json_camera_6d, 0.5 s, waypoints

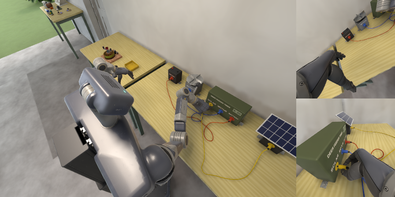R 429 56 1023, 63 16 76, 54 61 -58, 2, tips 15 35 124, 16 59 125, 7 45 63, -10 43 56, -22 41 51. L -160 -122 1028, 12 63 77, -78 54 -32, 96, tips 15 12 123, 21 -106 124, 4 -106 125, -13 -107 122, -28 -104 102. Base. Camera 925, -12 -63 -77
{"right": {"position": [0.429, 0.056, 1.023], "rotation": [0.553, -0.777, -0.301, 0.541, 0.609, -0.579], "gripper": 0.002, "thumb": [0.015, 0.035, 0.124], "index": [0.016, 0.059, 0.125], "middle": [0.007, 0.045, 0.063], "ring": [-0.010, 0.043, 0.056], "little": [-0.022, 0.041, 0.051]}, "left": {"position": [-0.160, -0.122, 1.028], "rotation": [0.614, 0.561, -0.555, -0.780, 0.538, -0.320], "gripper": 0.096, "thumb": [0.015, 0.012, 0.123], "index": [0.021, -0.106, 0.124], "middle": [0.004, -0.106, 0.125], "ring": [-0.013, -0.107, 0.122], "little": [-0.028, -0.104, 0.102]}, "base": [0.000, 0.000, 0.000]}

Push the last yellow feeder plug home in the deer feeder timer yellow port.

{"right": {"position": [0.432, 0.053, 1.024], "rotation": [0.553, -0.777, -0.300, 0.542, 0.609, -0.579], "gripper": 0.000, "thumb": [0.017, 0.056, 0.116], "index": [0.020, 0.038, 0.116], "middle": [0.007, 0.044, 0.063], "ring": [-0.010, 0.043, 0.056], "little": [-0.021, 0.041, 0.051]}, "left": {"position": [-0.160, -0.122, 1.028], "rotation": [0.615, 0.562, -0.554, -0.780, 0.538, -0.320], "gripper": 0.096, "thumb": [0.015, 0.012, 0.123], "index": [0.021, -0.106, 0.124], "middle": [0.004, -0.106, 0.125], "ring": [-0.013, -0.107, 0.122], "little": [-0.028, -0.104, 0.102]}, "base": [0.000, 0.000, 0.000]}
